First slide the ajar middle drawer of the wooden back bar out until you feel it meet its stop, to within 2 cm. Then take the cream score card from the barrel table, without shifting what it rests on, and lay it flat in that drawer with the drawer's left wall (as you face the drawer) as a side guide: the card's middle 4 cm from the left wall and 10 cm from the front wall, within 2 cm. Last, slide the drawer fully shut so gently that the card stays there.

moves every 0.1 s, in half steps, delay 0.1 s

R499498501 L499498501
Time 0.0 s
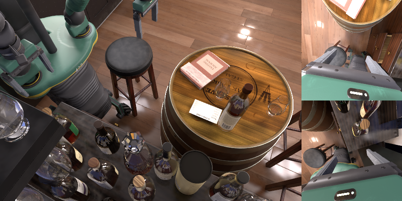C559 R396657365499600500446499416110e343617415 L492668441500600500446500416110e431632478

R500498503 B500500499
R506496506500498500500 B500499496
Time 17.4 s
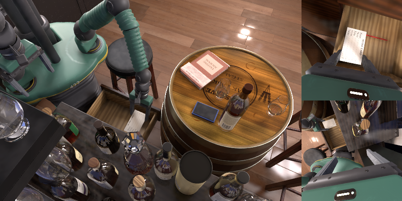C559 R396657365499600500446500416110e337617408 L476765381486595472411500546075e462643449

hold
hold
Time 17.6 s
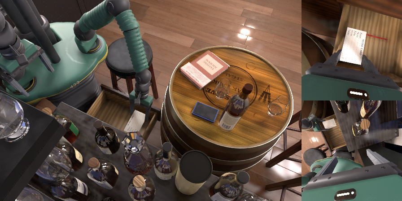C559 R396657365499600500446500416110e337617408 L476766381486595472411500546075e463643449

L499510501
L499526501
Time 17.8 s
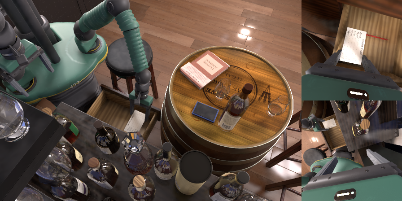C559 R396657365499600500446500416110e337617408 L476766381486595472411501546075e463643449

L499550504
L502566507500498500500
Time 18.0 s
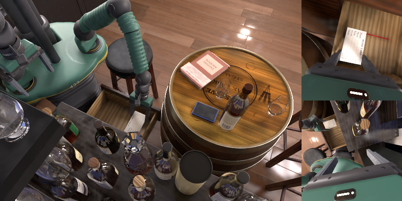C559 R396657365499600500446500416110e337617408 L476770381486595472411500546075e464645448

L500574508
L500570506
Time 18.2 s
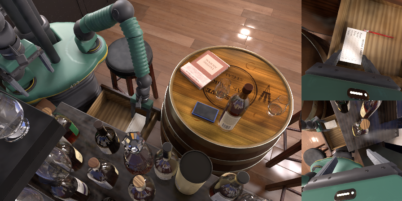C559 R396657365499600500446500416110e337617408 L476778382485595472411500545075e467649446

L499554504
L499536501
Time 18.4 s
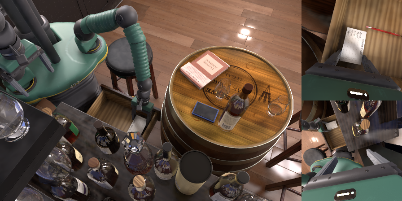C559 R396657365499600500446500416110e337617408 L476785383485595472411500545075e470655444

L499520501
L499510501501500499507
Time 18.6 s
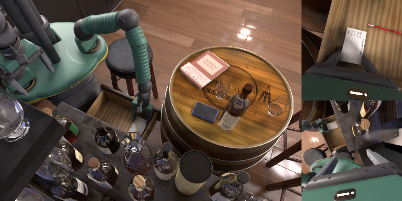C559 R396657365499600500446500416110e337617408 L476789383485595472411500545075e471658443

L499502501
hold
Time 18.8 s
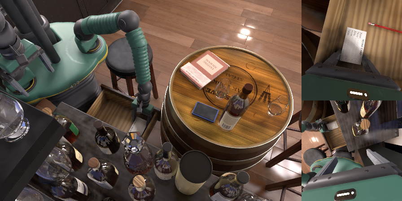C559 R396657365499600500446500416110e337617408 L476790383486595472411500545082e472659442

hold
L500494500
L500488500
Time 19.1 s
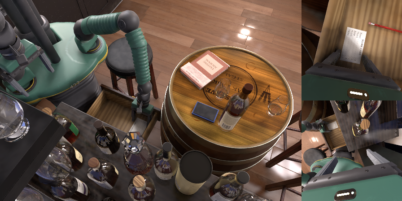C559 R396657365499600500446500416110e337617408 L476790383486595472411500545082e472659442

L500482500
L497486500
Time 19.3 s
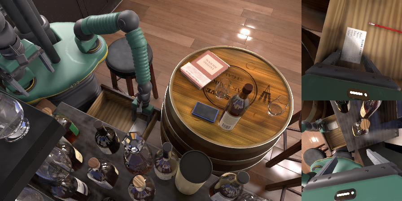C559 R396657365499600500446500416110e337617408 L476789383486595472411500545082e471658442

hold
hold
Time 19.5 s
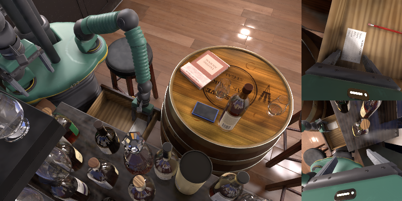C559 R396657365499600500446500416110e337617408 L476788383486595472411500545082e471657443

L499496501500500500460
L499496501500500500460
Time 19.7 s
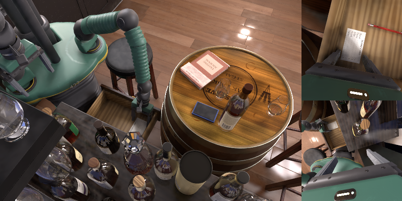C559 R396657365499600500446500416110e337617408 L476788383486595472411500545082e471657443

L499496501500500500460
L497498500500500500473
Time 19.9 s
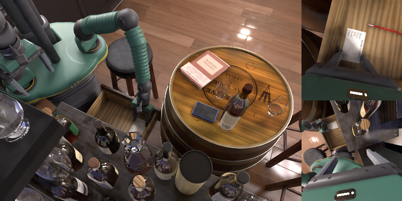C559 R396657365499600500446500416110e337617408 L476788383486595472411500545058e471657443

hold
hold
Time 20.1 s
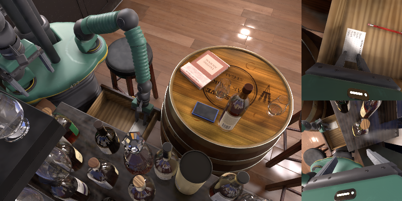C559 R396657365499600500446500416110e337617408 L476788383486595472411500545031e471657443

L499498501
L494508503
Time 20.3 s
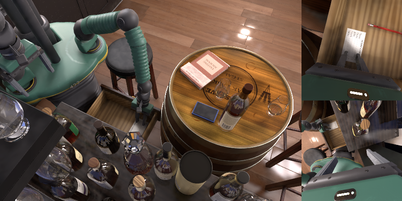C559 R396657365499600500446500416110e337617408 L476788383486595472411500545031e471657443

L494518503
L510514495
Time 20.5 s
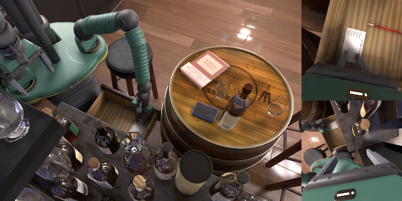C559 R396657365499600500446500416110e337617408 L475789383486595472411500545031e471658442

L527504487
L533504482
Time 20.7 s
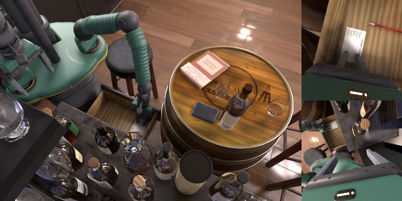C559 R396657365500600500446500416110e337617408 L477790383486595472411500545031e472659442

L531504485
L520504491
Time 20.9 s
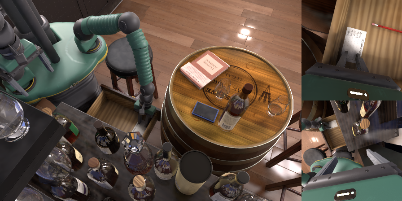C559 R396657365500600500446500416110e337617408 L480790381486595472411500545031e473661442

L510502495
L500488500
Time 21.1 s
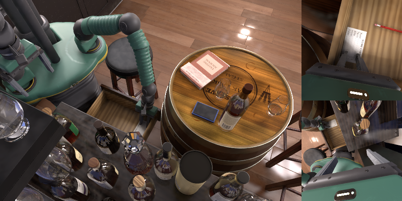C559 R396657365500600500446500416110e337617408 L481790380486595472411500545031e473662442

L496468502
L492440503
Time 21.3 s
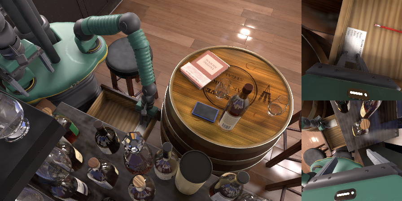C559 R396658365499600500446500416110e337617408 L481789380486595472411500545031e473662442

L490424505
L492446506
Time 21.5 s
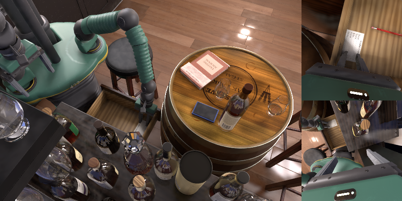C559 R396658365499600500446500416110e337617408 L481782380486595472411500545031e471657443

L494478503
hold
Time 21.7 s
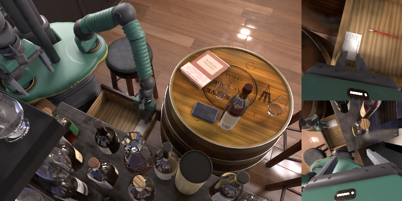C559 R396657365499600500446500416110e337617408 L480778381486595472411500545031e469652445

hold
hold
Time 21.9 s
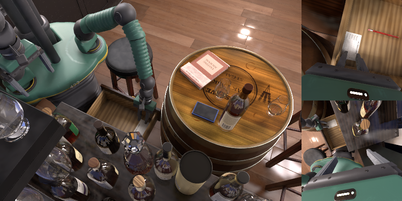C559 R396657365499600500446500416110e337617408 L480778381486595472411500545031e469652445

hold
L496484502500500500475
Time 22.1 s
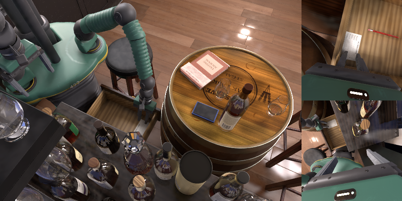C559 R396657365499600500446500416110e337617408 L480778381486595472411500545031e469652445

L492470503499500501500
L483450506
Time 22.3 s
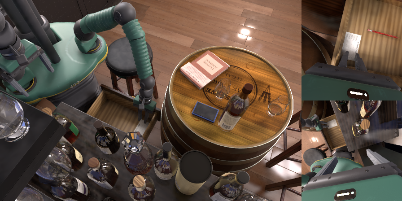C559 R396657365499600500446500416110e337617408 L480776381486595472411500545017e468652445

L476432511497500500500
L472420518496500502500
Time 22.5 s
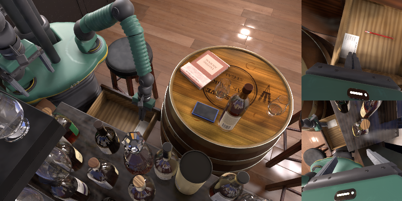C559 R396657365499600500446500416110e337617408 L478771382485595471411500545003e467648447

L471418530
L474430550496500504500
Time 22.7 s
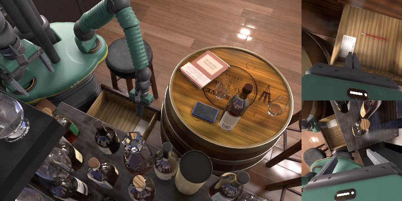C559 R396657365499600500446500416110e337617408 L475762384485594470411501545003e463642451

L479448568492500506500
L485468585489500506500
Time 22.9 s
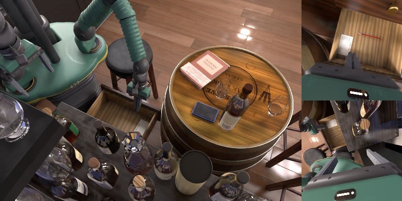C559 R396657365499600500446500416110e337617408 L473756389485594468411501545003e459637457

L490482598489500506500
L493500601489502509500
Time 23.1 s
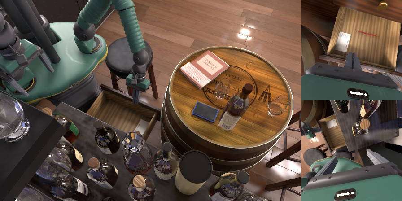C559 R396657365499600500446500416110e337617408 L472753399483592464411501545003e457633467

L493516598489502509500
L495536592487500507500
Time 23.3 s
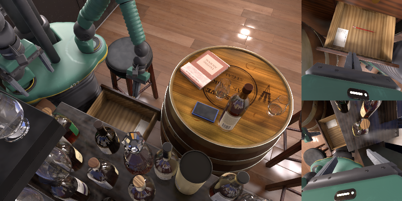C559 R396657365499600500446500416110e337617408 L471754409480590461411500545003e456633476

L498550584489500506500
L496562565489500506500
